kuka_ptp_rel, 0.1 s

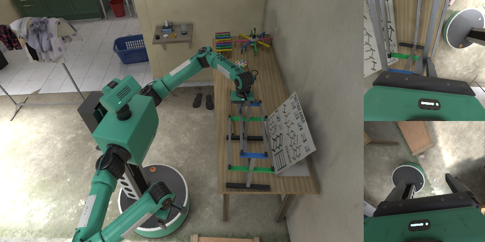R joints 108 77 -87 129 -74 103 -127, 405 -360 255, 0 0 -100, 0 -100 0, 110. L joints 118 40 -98 87 112 -102 -30, 610 229 358, -2 -1 -100, -98 -20 2, 11. Torso joints 580. Base. Camera 706 -694 1340, -29 60 -75, 94 31 -11

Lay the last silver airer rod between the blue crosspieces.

L: PTP_REL {A1 -0.26, A2 0.21, A3 -0.02, A4 0.44, A5 -0.18, A6 0.28, A7 0.16}
L: GRIP(0.0)
